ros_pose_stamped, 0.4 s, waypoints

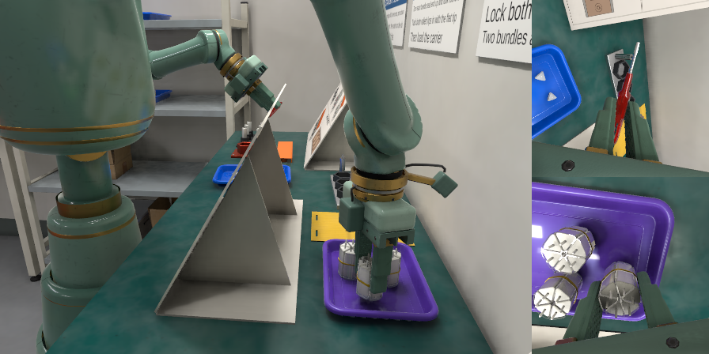R 251 -549 47, 0 0 -100, -37 -93 0, 36. L 448 -46 193, 50 -52 -69, 22 -70 69, 12. Base. Camera -136 -860 360, 53 78 -33, 82 -57 -1
right_pose: {position: {x: 0.2510, y: -0.5490, z: 0.0474}, orientation: {x: 0.982, y: -0.187, z: 0.002, w: 0.001}}
right_gripper: {position: 0.0363}
left_pose: {position: {x: 0.4477, y: -0.0456, z: 0.1927}, orientation: {x: 0.897, y: 0.197, z: 0.206, w: 0.337}}
left_gripper: {position: 0.0117}
base: {forward: 0.0000, left: 0.0000, turn_left: 0.000}

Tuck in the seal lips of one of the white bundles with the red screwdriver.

right_pose: {position: {x: 0.2664, y: -0.5268, z: 0.1313}, orientation: {x: 0.987, y: -0.159, z: 0.000, w: -0.022}}
right_gripper: {position: 0.0000}
left_pose: {position: {x: 0.4472, y: -0.0455, z: 0.1927}, orientation: {x: 0.897, y: 0.197, z: 0.206, w: 0.337}}
left_gripper: {position: 0.0000}
base: {forward: 0.0000, left: -0.0003, turn_left: 0.000}
